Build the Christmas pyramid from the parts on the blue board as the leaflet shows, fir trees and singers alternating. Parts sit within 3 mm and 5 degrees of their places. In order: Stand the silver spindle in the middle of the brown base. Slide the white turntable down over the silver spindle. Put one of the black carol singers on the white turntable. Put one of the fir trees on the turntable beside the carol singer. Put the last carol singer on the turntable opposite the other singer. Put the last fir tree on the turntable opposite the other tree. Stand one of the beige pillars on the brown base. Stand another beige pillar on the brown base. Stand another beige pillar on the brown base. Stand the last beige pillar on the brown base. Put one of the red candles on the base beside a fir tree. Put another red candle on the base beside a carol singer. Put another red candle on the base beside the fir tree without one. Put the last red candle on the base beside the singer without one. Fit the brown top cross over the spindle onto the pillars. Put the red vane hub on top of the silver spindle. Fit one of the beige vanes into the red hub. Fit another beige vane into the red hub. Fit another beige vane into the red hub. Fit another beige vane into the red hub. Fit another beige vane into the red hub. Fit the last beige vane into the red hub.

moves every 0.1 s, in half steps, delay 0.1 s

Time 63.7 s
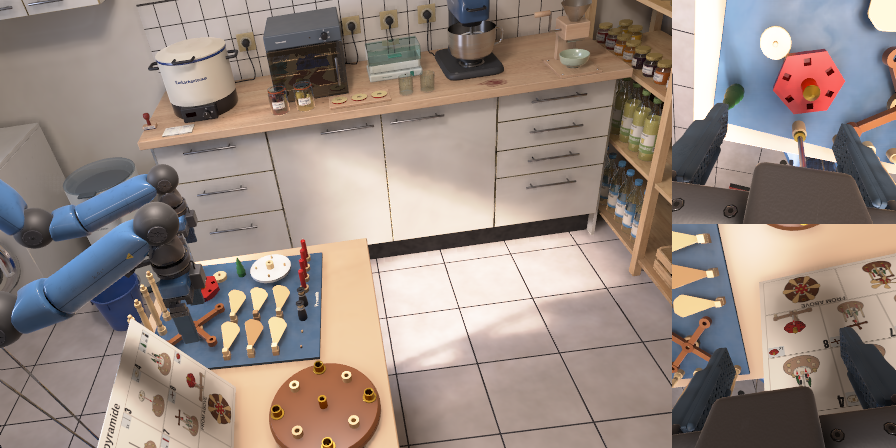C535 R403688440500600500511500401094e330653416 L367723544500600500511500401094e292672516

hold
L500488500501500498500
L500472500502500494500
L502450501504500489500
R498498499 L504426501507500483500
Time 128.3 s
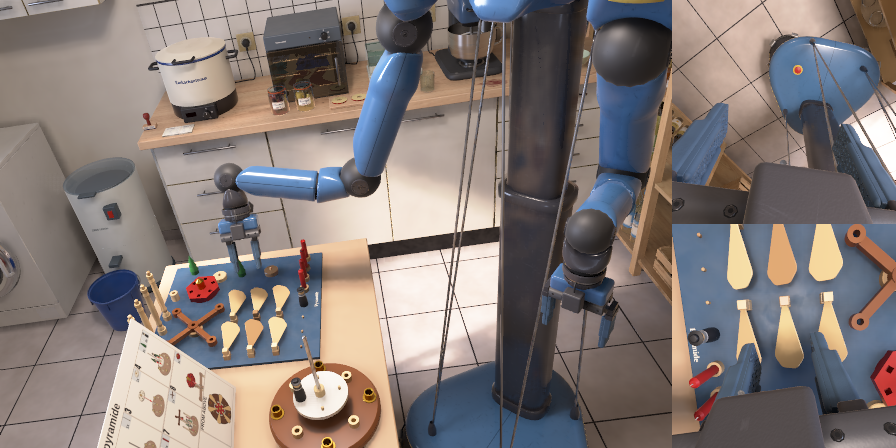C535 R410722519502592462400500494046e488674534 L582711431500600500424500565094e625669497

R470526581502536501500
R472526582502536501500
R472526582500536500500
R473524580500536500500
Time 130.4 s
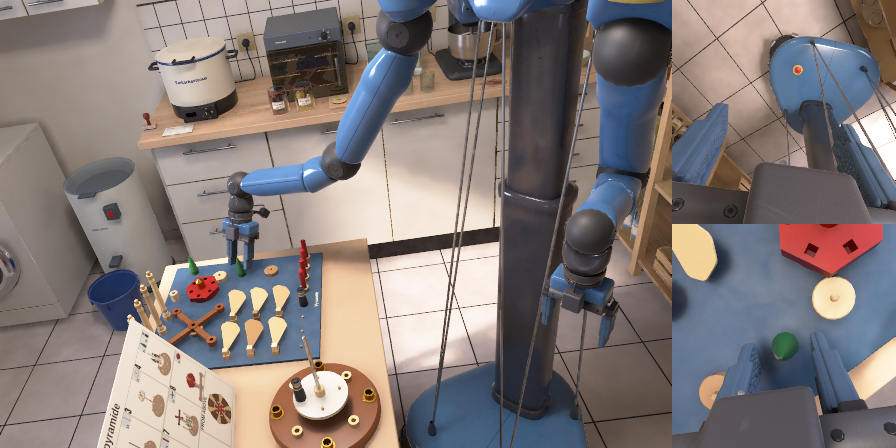C535 R395747552482593467413500549046e477667546 L582711431500600500424500565094e625669497

R496518494
hold
R500500500
R500500500500500500460
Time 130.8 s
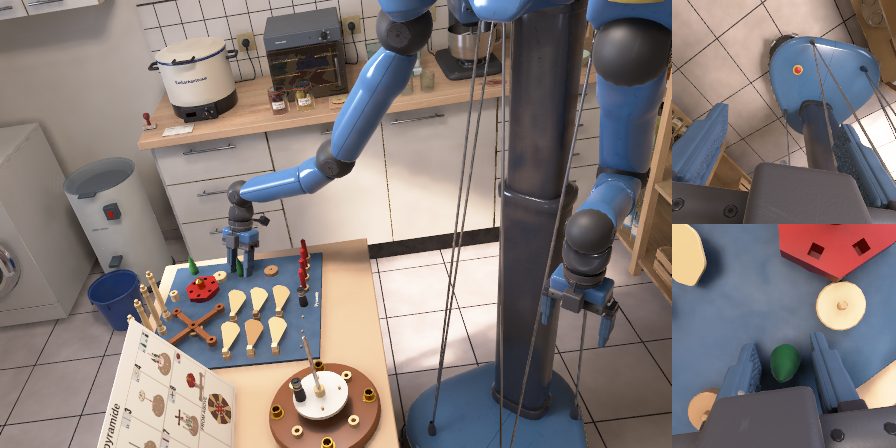C535 R394751550481593467413500549046e475666546 L582711431500600500424500565094e625669497

R500500500500500500460
R500500500500500500460
hold
hold
R500498500500500500470
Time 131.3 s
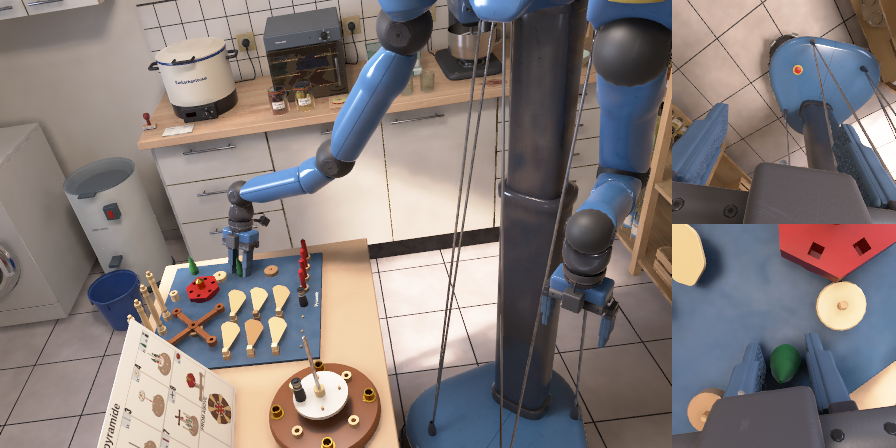C535 R394752550481593467413500549030e475666547 L582711431500600500424500565094e625669497

hold
hold
hold
hold
R501482498
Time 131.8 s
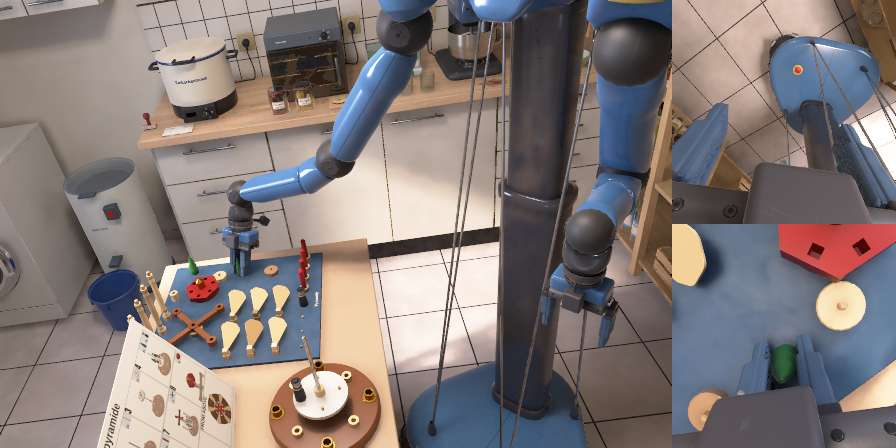C535 R394751550481593467413500549024e475666547 L582711431500600500424500565094e625669497

R503464497500502500500
R514454482500508500500
R529450465500516500500
R543450447500524500500
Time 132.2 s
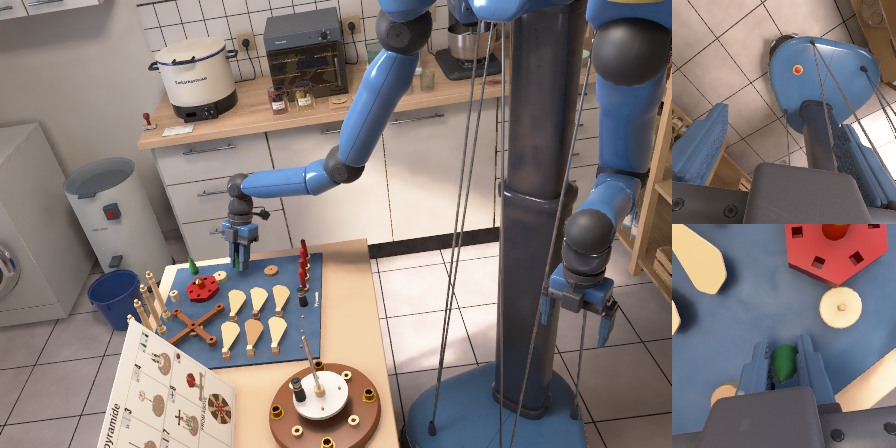C535 R396744548480593468415500553024e480669544 L582711431500600500424500565094e625669497

R556454435500530500500
R562466425500532500500
R564476421498532499500
R566486422498532499500
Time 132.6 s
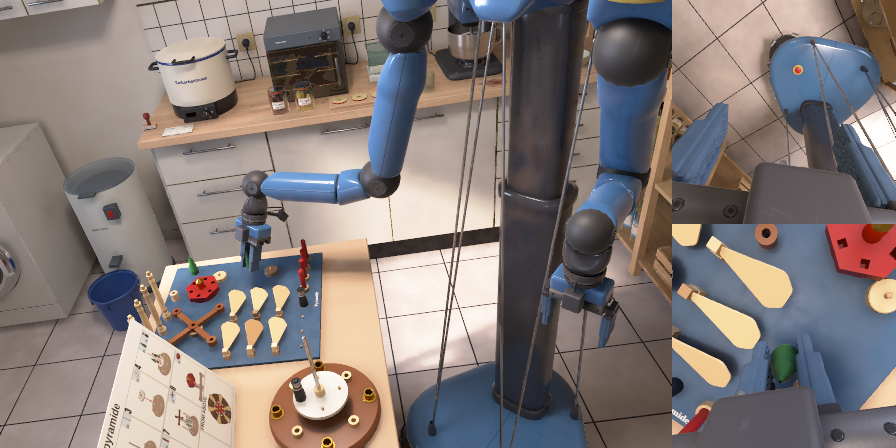C535 R408734533473593474430499571024e500677535 L582711431500600500424500565094e625669497

R566492422498532499500
R566492422498532499500
R567492420500530500500
R567492420500530500500
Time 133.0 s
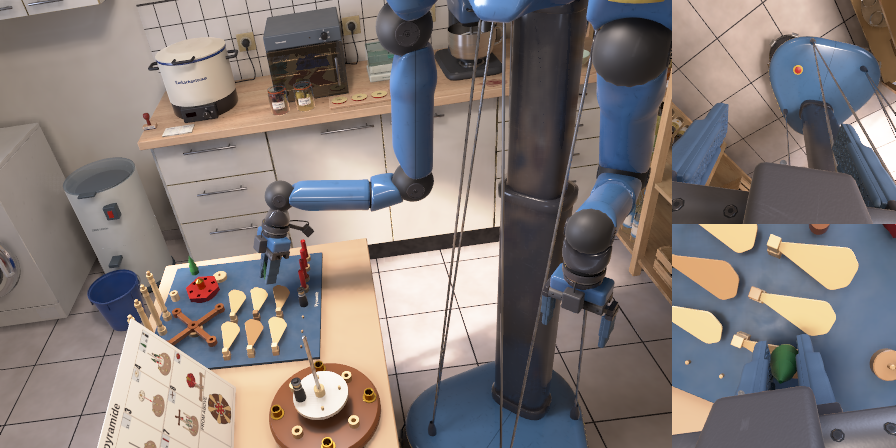C535 R423732516468593482449500586024e519680532 L582711431500600500424500565094e625669497

R566490422498532499500
R565490424497532501500
R567492425497532501500
R568492423498532499500
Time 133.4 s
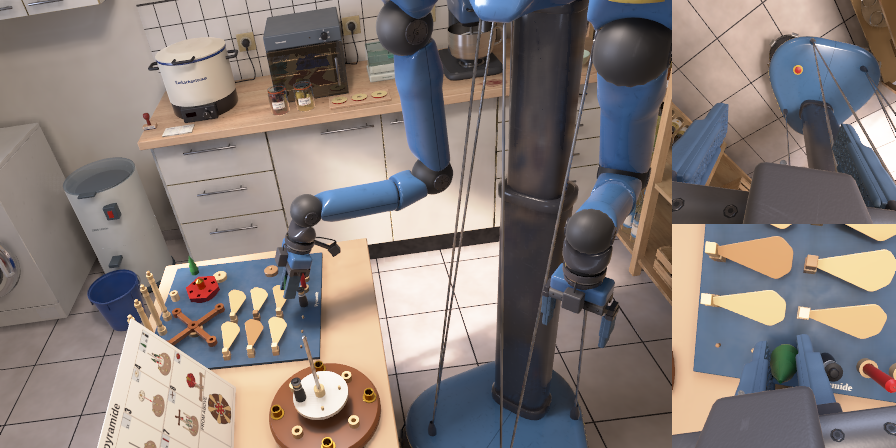C535 R438730498464593490471499596024e531679536 L582711431500600500424500565094e625669497

R566492422499530497500
R566492422499530497500
R566492422498532499500
R568492423498532499500
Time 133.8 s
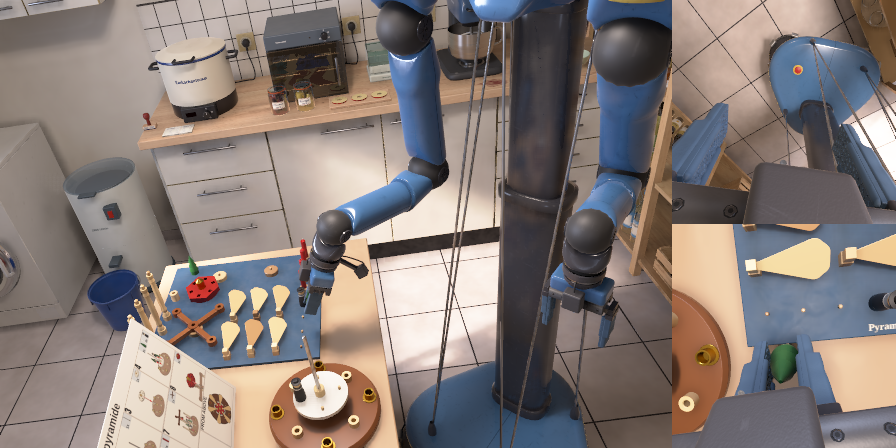C535 R453728481462593498495500600024e530679541 L582711431500600500424500565094e625669497

R568492421499532497500
R568492421501532498500
R567492420501532498500
R566492418499532497500
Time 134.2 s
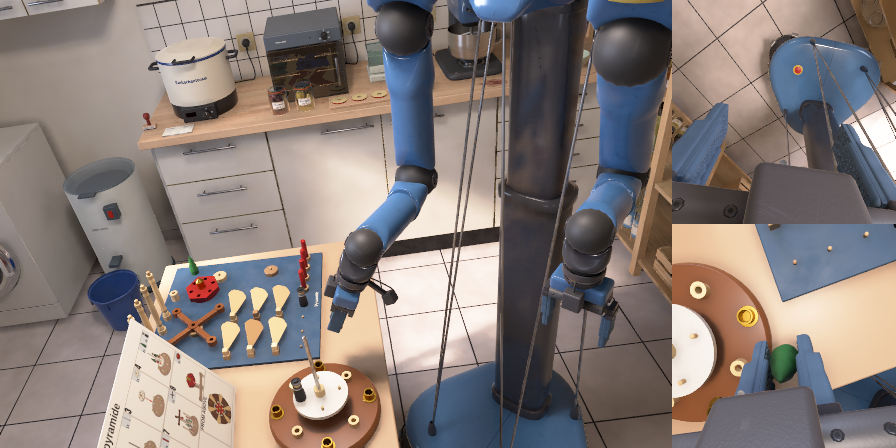C535 R468726464462592507519500598024e522679535 L582711431500600500424500565094e625669497

R564492417499532497500
R556496414499532497500
R545498409499532497500
R531498402501532498500
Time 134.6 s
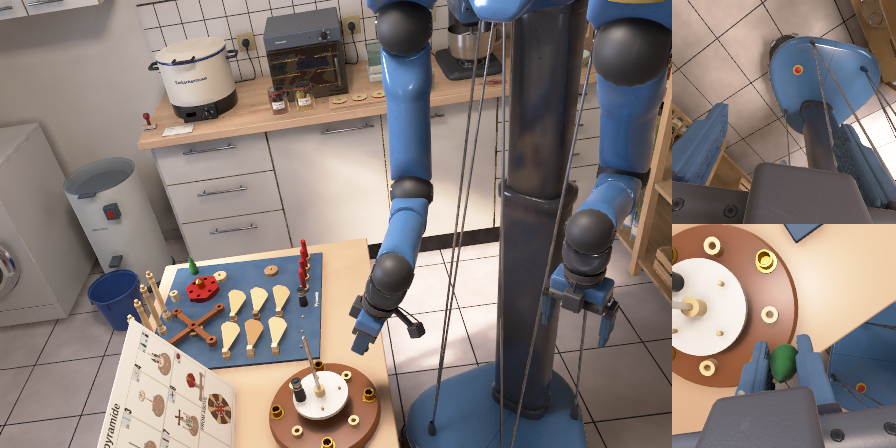C535 R481725445466593516543500590024e517678517 L582711431500600500424500565094e625669497

R515498399500532500500
R495498399498532499500
R477498404498532499500
R461500417498528499500
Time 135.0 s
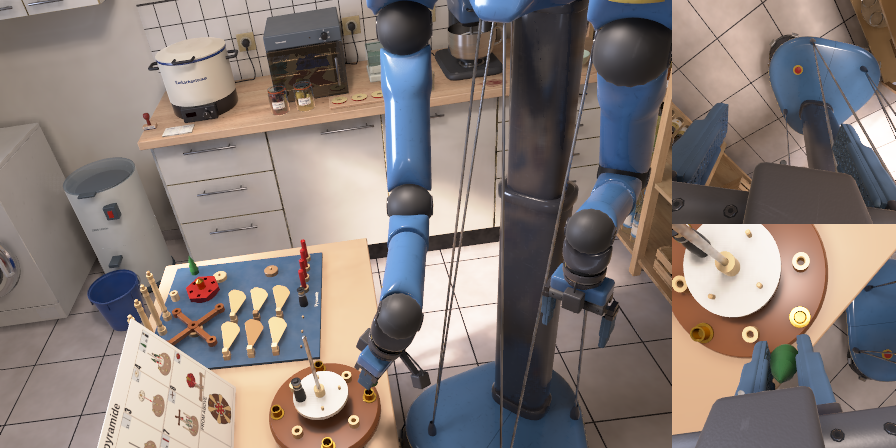C535 R483725423471592524564500577024e514670491 L582711431500600500424500565094e625669497

R452502432498526499500
R443508461498522499500
R437516494498514499500
R435528528500508500500
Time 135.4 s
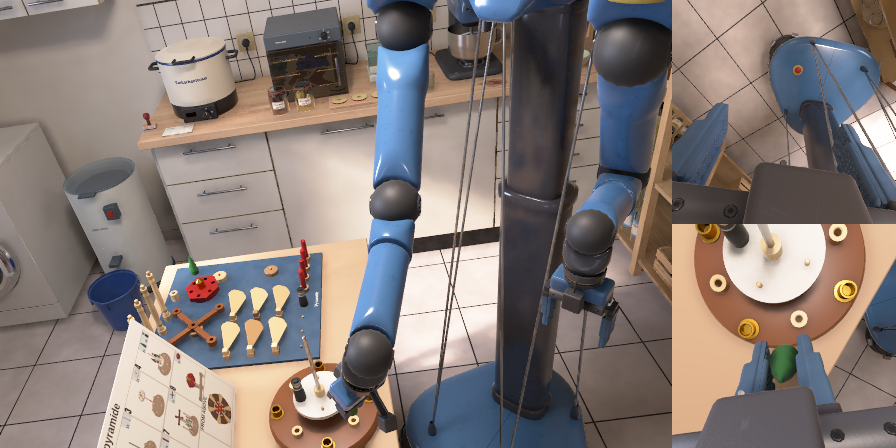C535 R471726411476593529577500564024e505654470 L582711431500600500424500565094e625669497

R438534551
R449530554
R464520541
R479510521
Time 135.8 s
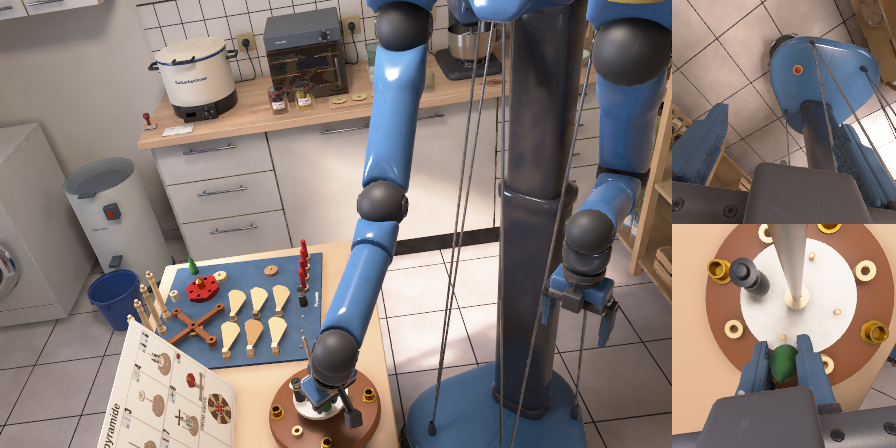C535 R459732420477593530579500562024e499656474 L582711431500600500424500565094e625669497

R492504507
hold
hold
R503500499499500497500
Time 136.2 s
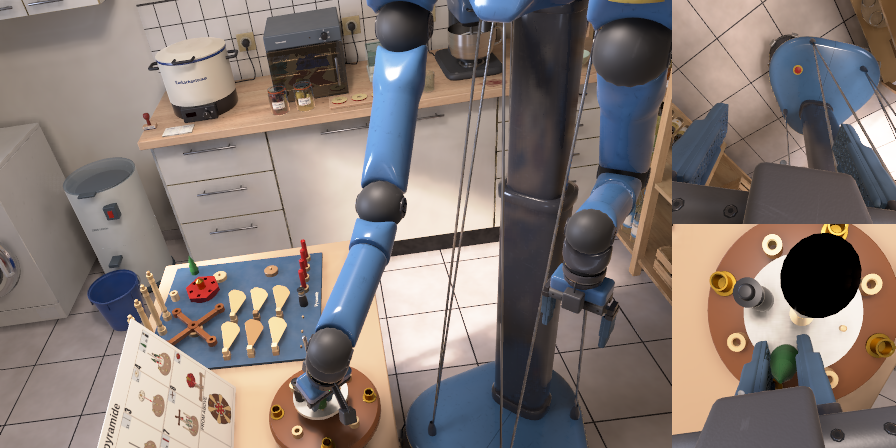C535 R457733422477593530579500562024e499657476 L582711431500600500424500565094e625669497

R502502501501500494500
R500508500
R501514498
R502518501
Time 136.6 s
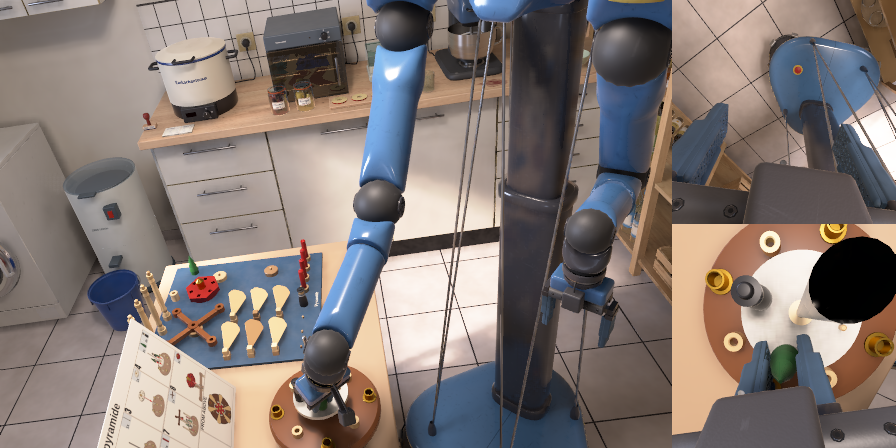C535 R457735422479593530579497562024e498656475 L582711431500600500424500565094e625669497

R502518501
hold
R500502500
hold
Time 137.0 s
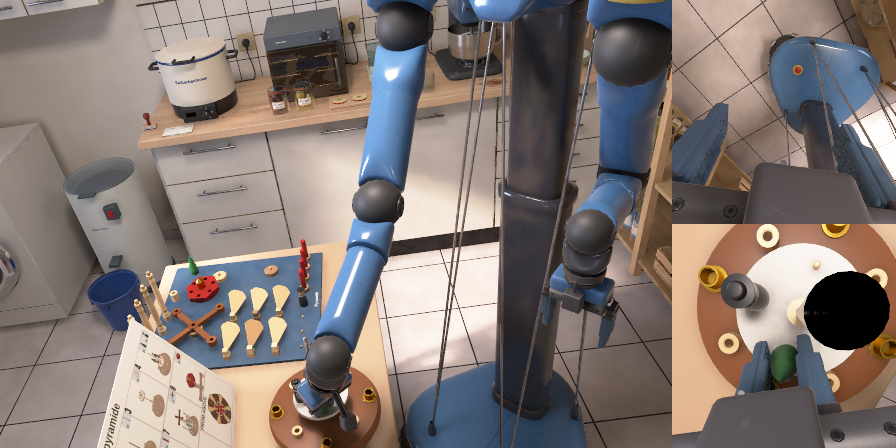C535 R457738422479593530579497562024e497655474 L582711431500600500424500565094e625669497

hold
R500500500500500500511
hold
hold
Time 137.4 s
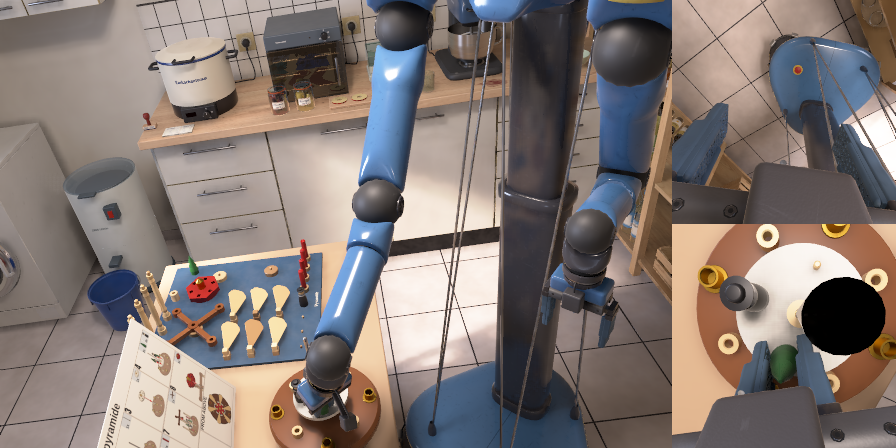C535 R457738422479593530579497562024e497655474 L582711431500600500424500565094e625669497

hold
hold
hold
hold
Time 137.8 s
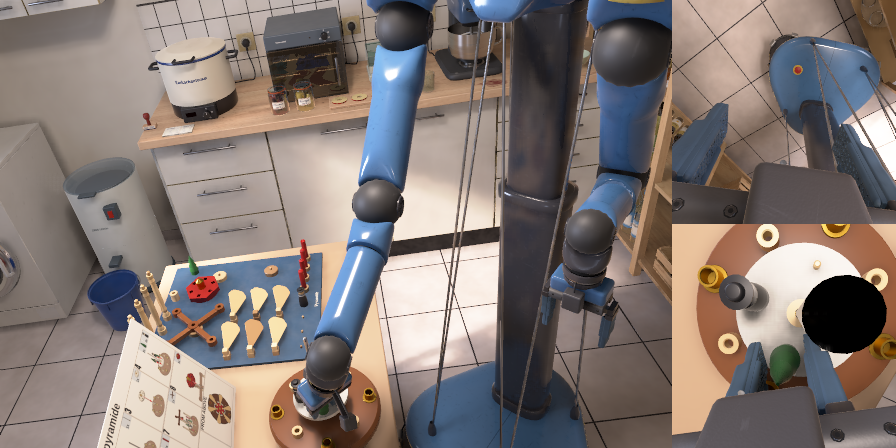C535 R457738422479593530579497562035e497655474 L582711431500600500424500565094e625669497

R502484495
R507468490
R510458487
R511454485
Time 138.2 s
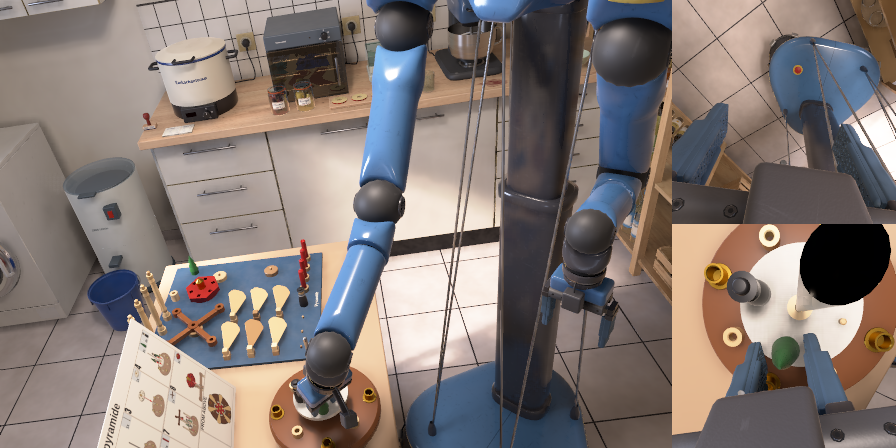C535 R458733420479593530578497562035e498655474 L582711431500600500424500565094e625669497

R511452485
R510456487500500500505
R513464495497500501500
R517470506495500502500
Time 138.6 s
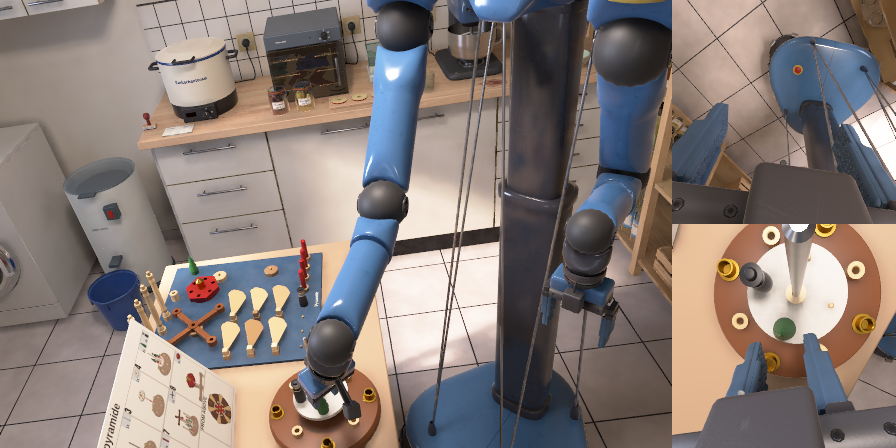C535 R461723417479593529578498562035e499656474 L582711431500600500424500565094e625669497

R529478524490498507500
R539482540485498509500
R545482560482498511500
R543482576482498511500
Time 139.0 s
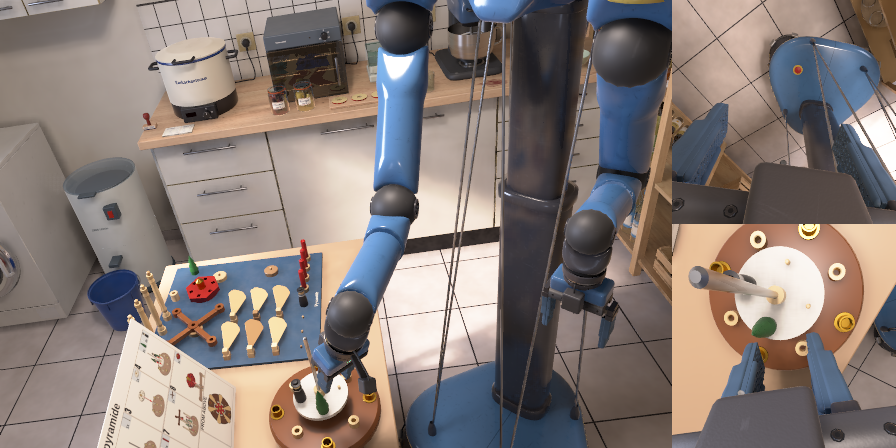C535 R468718423474594520577508563040e505665485 L582711431500600500424500565094e625669497

R522488589490498508500
R499496596498496505500
R478502598505496502500
R465506596510498502500
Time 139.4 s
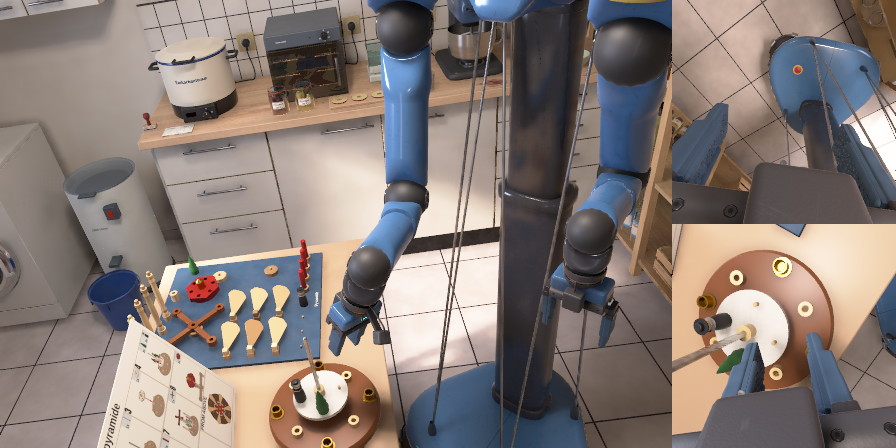C535 R471716443468594513575517564040e513676508 L582711431500600500424500565094e625669497

R464506595511498500500
R465506598512498499500
R465504598511498500500
R465504596511496500500
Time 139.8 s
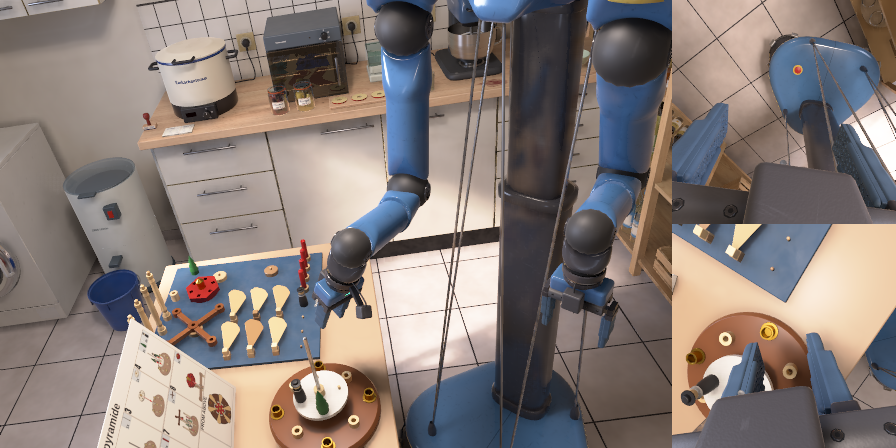C535 R463717465468593519574512566040e516679522 L582711431500600500424500565094e625669497

R465506596511496500500
R464506595511498500500
R464504595511498500500
R462504595511498500500
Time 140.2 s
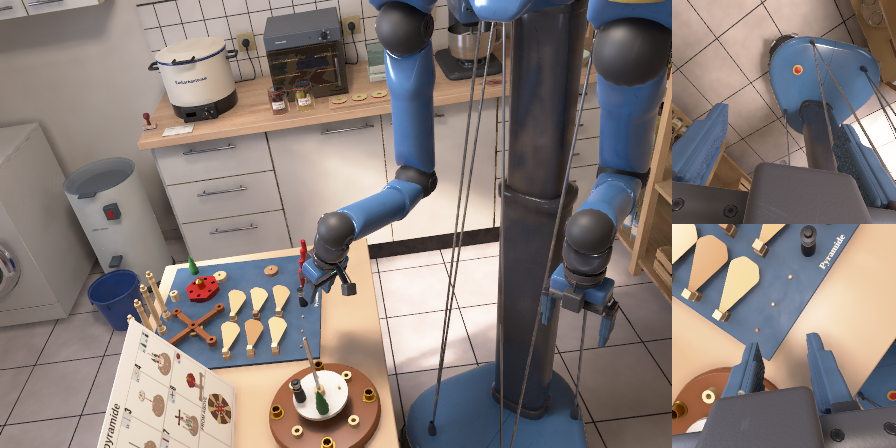C535 R455718486468591525572506569040e521679533 L582711431500600500424500565094e625669497

R465504592511498500500
R469504585510496502500
R475502565508498501500
R482500545506498501500
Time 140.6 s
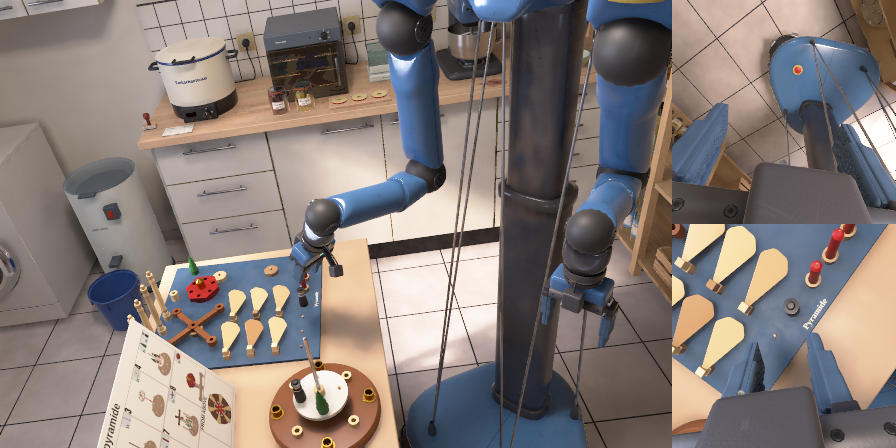C535 R448719506467589531571501571040e527679538 L582711431500600500424500565094e625669497

R490500522
hold
hold
hold
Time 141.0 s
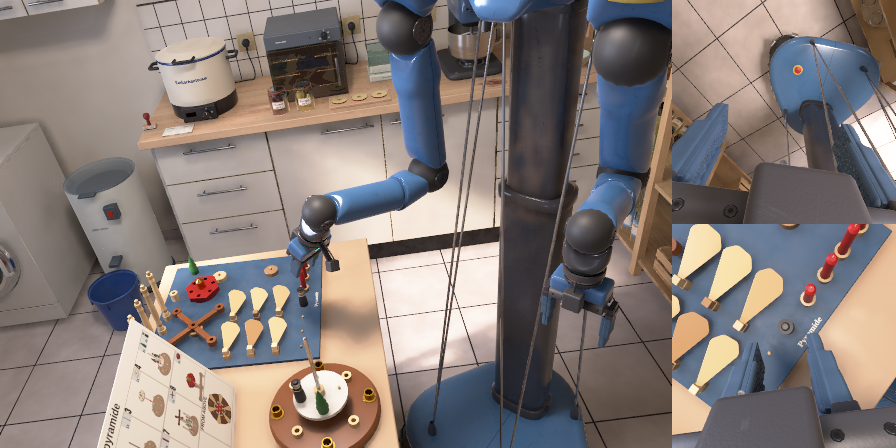C535 R446719510467588532570500571040e529679538 L582711431500600500424500565094e625669497

R500502500
R500510500e500510500 L500510500e500510500
R500524500e500526500 L500526500e500526500
R500538500e500538500 L500540500e500538500
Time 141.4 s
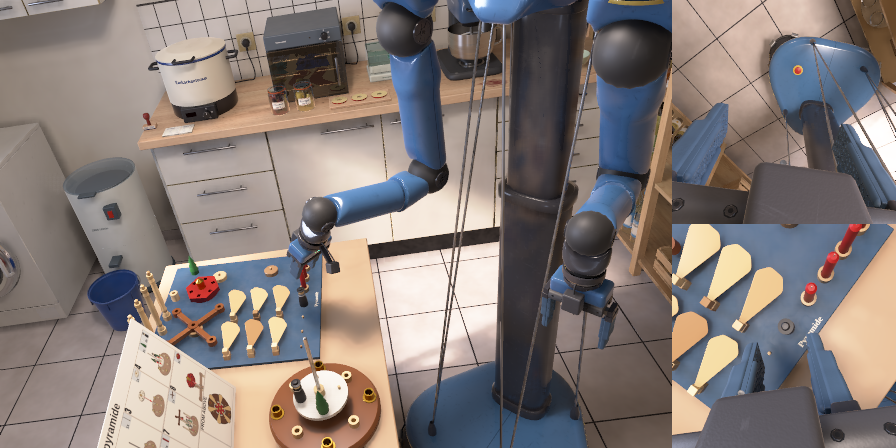C535 R446721510466588533570500571040e529680538 L582713431500600500424500565094e625669497

R500548500e500542500 L500546500e501540503
R500550500e500542500 L500550500e501540503
R500544500e500540500 L500544500e500540500
R500534500e500540500 L500534500e500540500
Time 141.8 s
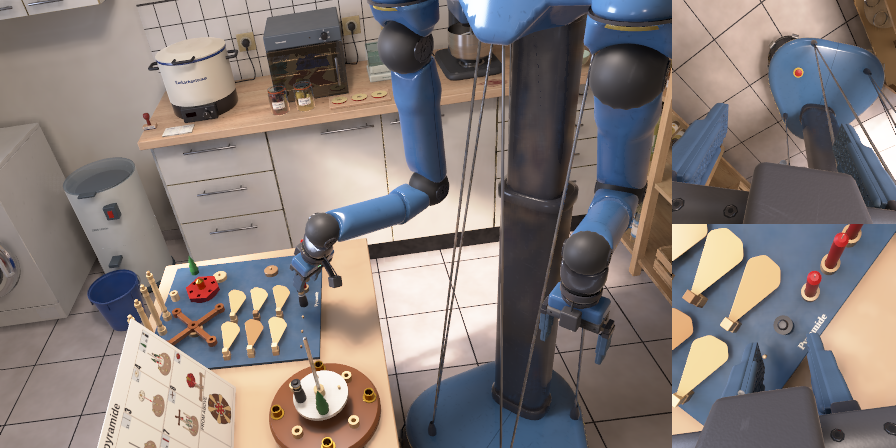C535 R446732510467588533570500571040e529688538 L582724431500600500424500565094e625678497

R500520500e498534499 L500518500e499536497
hold
R500498500
hold
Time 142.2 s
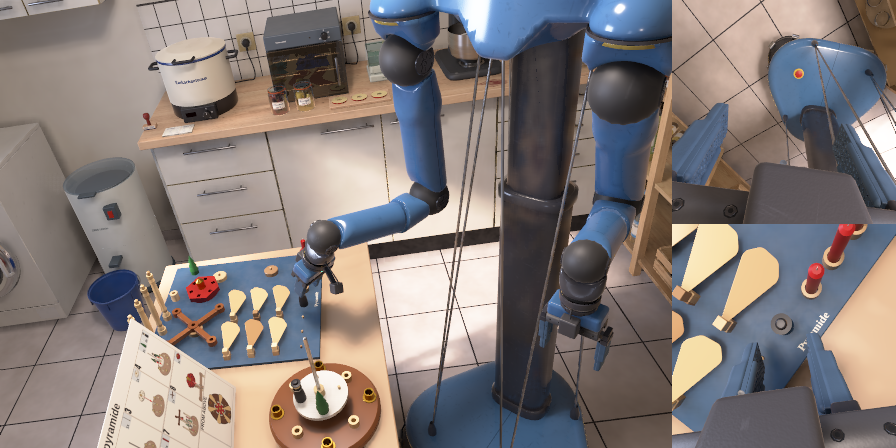C535 R446735510466588533570500571040e529695538 L582727431500600500424500565094e625685497

hold
hold
R496512505
R491526509
R486538516500502500500
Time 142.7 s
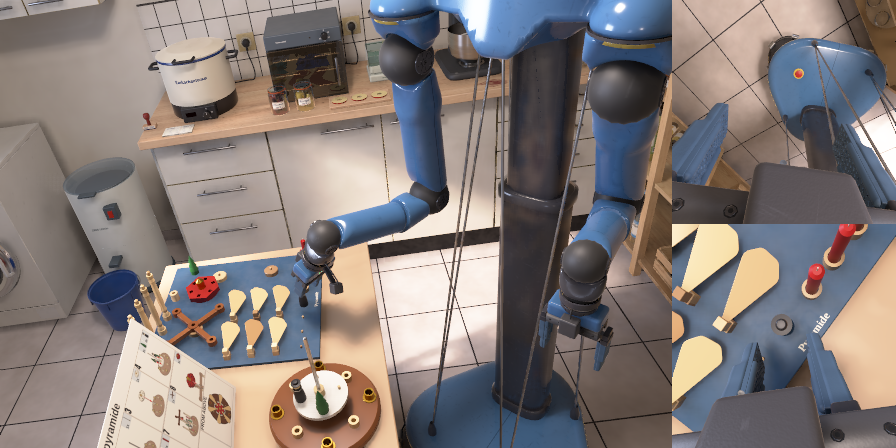C535 R446736510466588533570500571040e529695538 L582727431500600500424500565094e625685497

R481546518
R482544516
R487536514
R491528511
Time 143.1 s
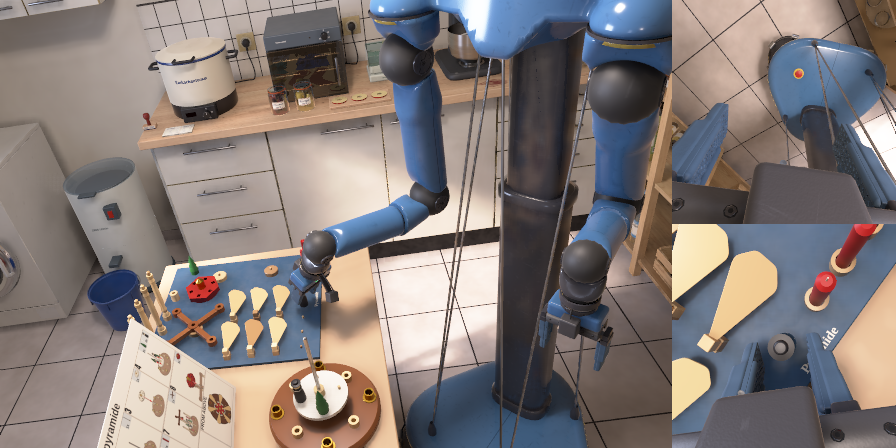C535 R442746514467588533571500571040e529695537 L582727431500600500424500565094e625685497

R492522507
R496512505
hold
R500500500
